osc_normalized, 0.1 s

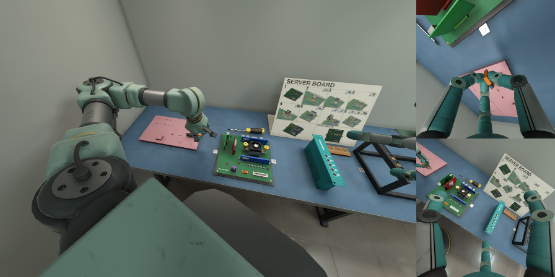R 456 -130 372, 60 53 -60, 60 -79 -11, 142, tips 0 -82 147, 71 41 147, -71 41 147. L 415 349 109, 30 11 -95, -86 -41 -32, 2, tips 0 12 145, 4 -5 145, -5 -5 144. Base. Head 38 48. Camera 87 49 578, 52 41 -75, 61 -79 0

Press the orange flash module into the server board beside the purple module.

[0.000, 0.000, 0.000, 0.000, 0.000, 0.000, -1.00, 0.000, 0.000, 0.000, 0.000, 0.000, 0.000, 0.000, 0.000, 0.000, 0.004, -0.157, 0.002, -0.027, 0.017, 0.002, 0.35, 0.000, 0.000, 0.000, 0.000, 0.000, 0.000, 0.000, 0.000, 0.000, 0.000, 0.000, 0.000, 0.000, 0.000]
